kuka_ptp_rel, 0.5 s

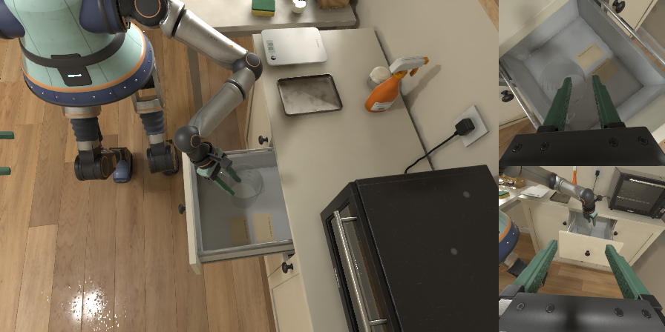R joints 45 34 -16 103 -68 87 -45, 418 -88 451, -7 94 -33, 99 10 6, 80. L joints 47 59 -55 109 -143 101 94, 460 406 217, 26 49 -83, 83 -55 -6, 33. Torso joints 248. Camera 805 336 1104, -41 13 -90, 15 99 7

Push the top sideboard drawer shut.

R: PTP_REL {A1 -0.09, A2 0.00, A3 0.00, A4 0.04, A5 -0.03, A6 -0.02, A7 -0.05}
L: PTP_REL {A1 19.21, A2 -7.37, A3 -18.03, A4 5.60, A5 8.06, A6 7.41, A7 12.27}
L: GRIP(19.4)
